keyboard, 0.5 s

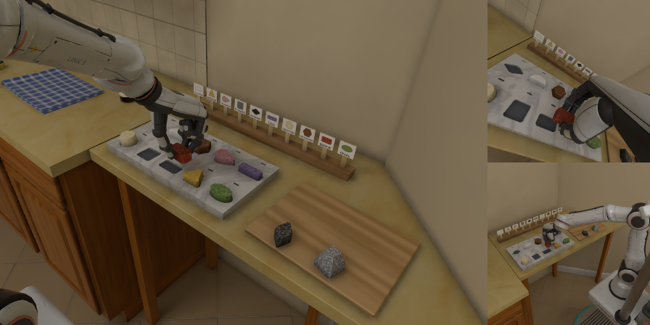R -139 515 766, 1 100 0, 72 -1 69, 27, tips 22 41 177, 34 89 178, 9 91 178, -14 60 80, -31 60 72. Base. Camera 604, 2 58 81, 100 -4 0

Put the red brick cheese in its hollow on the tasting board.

> a24 f24 w8 q7 x15
